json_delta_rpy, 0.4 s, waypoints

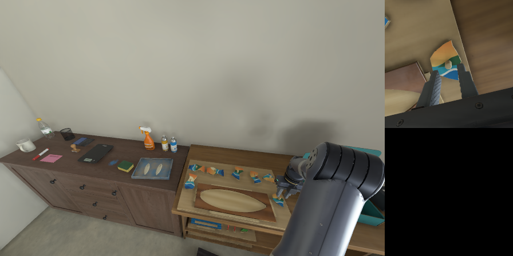R 509 -227 68, -1 0 -100, -2 -100 0, 29. Base. Camera 30 169 732, 84 16 -52, 19 -98 0

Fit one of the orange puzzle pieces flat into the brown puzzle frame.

{"arm": {"position": {"x": 1.9, "y": 0.4, "z": -28.3}, "rotation": {"roll": -0.1, "pitch": -0.2, "yaw": 0.0}}, "base": {"forward": -0.1, "left": 0.0, "turn_left": 0.0}}
